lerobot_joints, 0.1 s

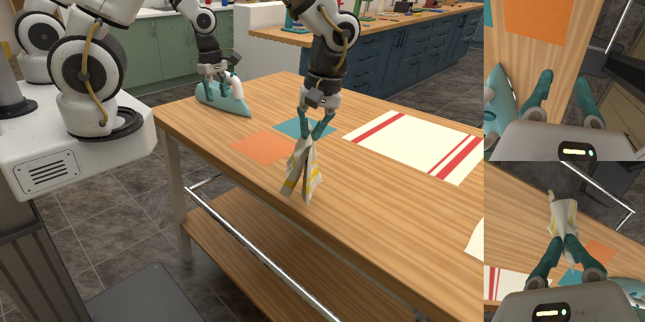R joints 27 27 -7 105 2 55 -77, 384 -397 1061, -11 3 -99, -66 74 10, 2. L joints -4 30 29 110 -10 37 -55, 411 -44 1036, 3 -17 -98, -100 1 -3, 34. Torso joints 760. Camera -76 -713 1344, 55 63 -54, 75 -66 0
{"right_j1.pos": 27.2, "right_j2.pos": 26.9, "right_j3.pos": -7.2, "right_j4.pos": 104.8, "right_j5.pos": 1.8, "right_j6.pos": 54.7, "right_j7.pos": -76.7, "right_grip.pos": 2, "left_j1.pos": -4.1, "left_j2.pos": 30.3, "left_j3.pos": 28.6, "left_j4.pos": 110.1, "left_j5.pos": -9.9, "left_j6.pos": 36.8, "left_j7.pos": -54.8, "left_grip.pos": 47, "t1.pos": 760.3}

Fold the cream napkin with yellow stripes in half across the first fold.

{"right_j1.pos": 27.2, "right_j2.pos": 26.9, "right_j3.pos": -7.1, "right_j4.pos": 104.8, "right_j5.pos": 1.8, "right_j6.pos": 54.7, "right_j7.pos": -76.7, "right_grip.pos": 0, "left_j1.pos": -4.1, "left_j2.pos": 30.3, "left_j3.pos": 28.6, "left_j4.pos": 110.1, "left_j5.pos": -9.9, "left_j6.pos": 36.8, "left_j7.pos": -54.7, "left_grip.pos": 47, "t1.pos": 760.3}
